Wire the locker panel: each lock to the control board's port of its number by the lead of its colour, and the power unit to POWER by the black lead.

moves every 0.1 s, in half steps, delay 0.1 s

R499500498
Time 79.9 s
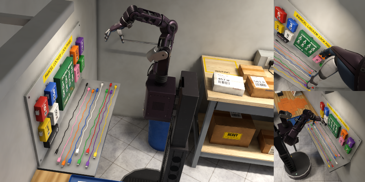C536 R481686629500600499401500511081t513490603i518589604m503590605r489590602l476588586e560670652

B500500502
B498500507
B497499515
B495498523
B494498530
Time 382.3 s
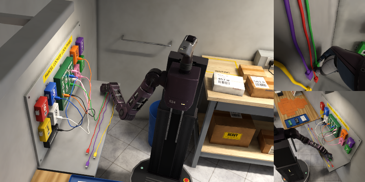C536 R467821684523564573403517515004t513528605i513553606m506536562r491534556l482533550e507792591

Rt500503499i501497499
Rt501506498i501494498m500500499r500500499
Rt502510496i502490496m500500497r500500497l501500498
R502498499t502511496i502489496
R502490499t501511496i501488496m500500497
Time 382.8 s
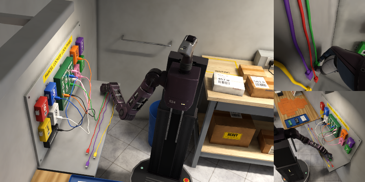C536 R467821684523564573403517515001t513530604i513551605m506536560r491534553l482533548e507792591

R502480499m500500497r500500498l501500498e507504507
R503464501502498499500r500500498e513508513
R506452506503498498500m500500497r500500498l500500498e509506518
R510444520507494496500e505502527
R514440534512488493500m500500497r500500498l500500498e508502542
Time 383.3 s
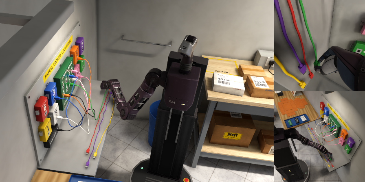C536 R468812686522562575403519513001t513530604i513551605m506537556r492534551l482533546e509794595

R520444551518482487500
R526448564523480484500
R528452567523476481500m500501498r500501498l500501499
R525456562523474481500e556502583
R513466548522474479500e562500577
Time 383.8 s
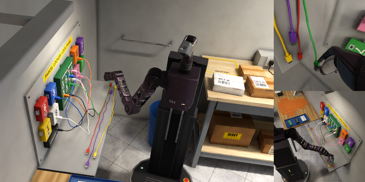C536 R473798703514544589405532499001t513530604i513551605m506538553r492534548l482533544e519795613

R503472531521476477500e552496562
R492480514520476476500e536494543
R483486503518474477500e523494530
R479488497517474475500
R479488497517474475500
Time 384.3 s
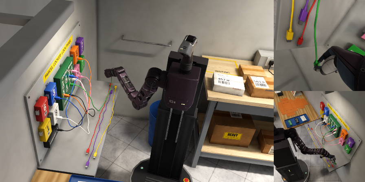C536 R470793708500526596416553486001t513530604i513551605m506538552r492534548l482534544e528794624

R479488497517474475500e507492519
R479488497517476475500e503492517
R478488495519476474500e508490524
R479488497519474474500e514488529
R482488497517474475500
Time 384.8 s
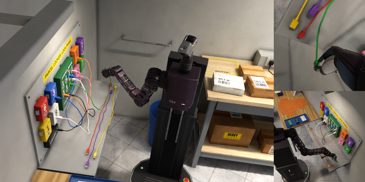C536 R464790707483512598435573479001t513531604i513551605m506538552r492534548l482534544e531791630

R482488497517474475500
R479488497517476475500
R479488497517476475500
R479486497516474473500
R480486498516474473500
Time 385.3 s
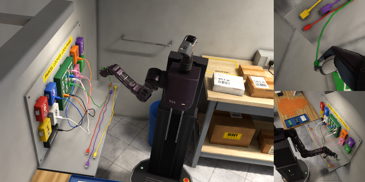C536 R458787707463504593459589480001t513531604i513551605m506538552r492534548l482534544e534786639

R480486498517474475500
R479486497519476474500
R479486492519476474500e497476525
R477484486517476475500e499472529
R471484473517478475500e496474528
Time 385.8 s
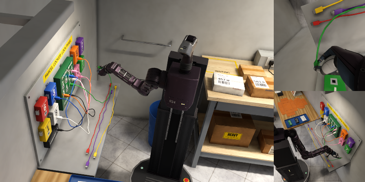C536 R451783706444501583484598488001t513531604i513551605m506538552r492534548l482534544e535780647

R467484462518480477500e487478520
R459484457514486482500e472486508
R454486460510490486500
R453492473507494493500
R455494488
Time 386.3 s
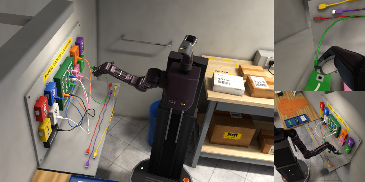C536 R440780697434501575500600499001t513531604i513551605m506538552r492534548l482534544e528776650

R465496496502498499500
R476498499
R487498498500500500500
R494498499
hold
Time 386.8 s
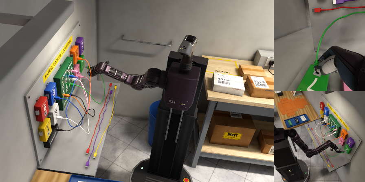C536 R434780697434500575500600500001t513531604i513551605m506538552r492534548l482534544e522774650

hold
hold
hold
hold
R496498498506496501500
R490498499508492502500
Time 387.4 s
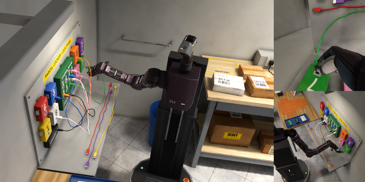C536 R434780697434500575500600500001t513531604i513551605m506538552r492534548l482534544e522774650

R486498500509490504500
R484500501507492503500t502510497i502488496r500501499l500501499
R484500501504496502500
R486498500
R489496497
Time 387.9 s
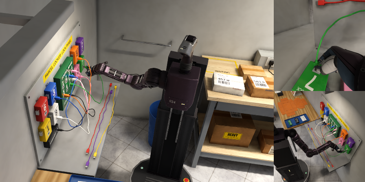C536 R429780698430494571498600506001t514530604i513551605m506538552r492535547l482535543e521773650

R493496497
hold
R496498498
hold
hold
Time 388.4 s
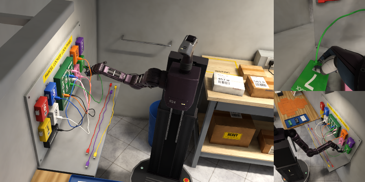C536 R428780698430495571498600506001t514530604i513551605m506538552r492535547l482535543e520772650

hold
Rt501519492i504479491m500500501r500500501l500500501
R495496496t503531484i507468482m500500502
R492496495t504536478i508463476m500500501
R489494497r500501499
R485492498m500500499l500500499e482498494
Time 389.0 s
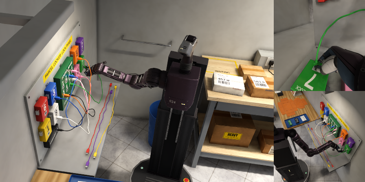C536 R427780698430495571498600506000t514532604i513551605m506538554r492535548l481535544e519772650

R480492498t504534479i508463475
R473492498
R471490499
R472490501t504535478i507463476
R471490502
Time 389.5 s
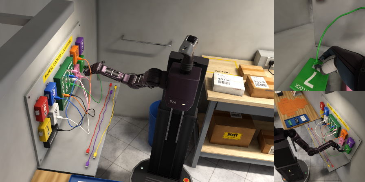C536 R425779698430495572499600505000t515535603i514553605m506538553r492536547l481535543e515771649

hold
hold
hold
R485496498t501524486i505467484
R494498494t500509497i501488497
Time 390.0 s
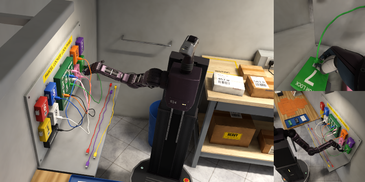C536 R425779698430496571499600505000t516537602i514555606m506538553r492536547l481535543e515771649

R509498488t500499500i500501500
R527498479t500498500i500503500
R548498468t499497500i500504500e546528495
R569500464t500498499e560532494
R581498471t499494500i500499500m500500502r500500501l500500501e570528494
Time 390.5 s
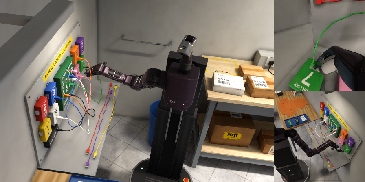C536 R432779693429495571498600506004t516532603i514559606m506538553r492536547l481535543e524776649

R587500477t498492501i499497500m500500505r500498503l500499503e577524495
R594500481t497492502m500498506r500498505e587520493
R603500483m499499506r500499503l501499504e595516490
R597500482497502502500m499500502e586514487
R582502477490506504500t499498500m500500502r500500502l500500502e569512483
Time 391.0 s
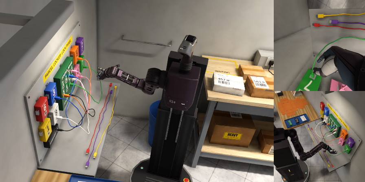C536 R456779688430495571497600505011t513523605i513557606m505536560r492534551l482533547e547781647

R559504470482510504500m500500502l500500501e539514480
R535506466475512506500l500500501
R516506462470514509500r500500502l500500501e504492507
R505508459467516511500e513444555
R501508460466518509500r500500502l501500501e512414580
